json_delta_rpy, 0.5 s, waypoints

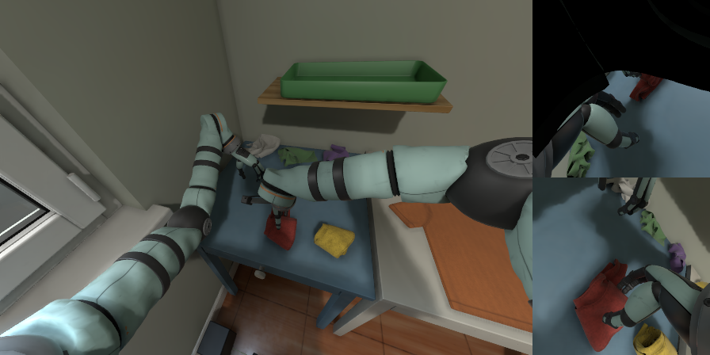R 515 108 797, -25 0 -97, 97 0 -25, 47, tips 12 10 104, 18 69 105, 3 69 105. L 625 238 842, 0 0 -100, 0 100 0, 40, tips 13 -13 104, 18 -65 105, 4 -66 105. Base. Head 17 29. Camera 219 28 1258, 68 26 -68, 29 -96 -8

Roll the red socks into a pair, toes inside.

{"right": {"position": {"x": -16.4, "y": 4.7, "z": 1.1}, "rotation": {"roll": 0.0, "pitch": -13.1, "yaw": -1.3}, "grip": 0.80, "thumb": {"thumb_x": 0.5, "thumb_y": -8.4, "thumb_z": 0.0}, "index": {"index_x": 0.0, "index_y": 8.0, "index_z": 0.1}, "middle": {"middle_x": 0.0, "middle_y": 7.9, "middle_z": 0.0}}, "left": {"position": {"x": 0.3, "y": 0.1, "z": -0.3}, "rotation": {"roll": 0.0, "pitch": 0.0, "yaw": 0.3}, "thumb": {"thumb_x": 0.2, "thumb_y": 0.0, "thumb_z": 0.0}, "index": {"index_x": 0.0, "index_y": 0.7, "index_z": 0.0}, "middle": {"middle_x": 0.0, "middle_y": -0.1, "middle_z": 0.0}}, "base": {"forward": 0.0, "left": -0.2, "turn_left": 0.0}}
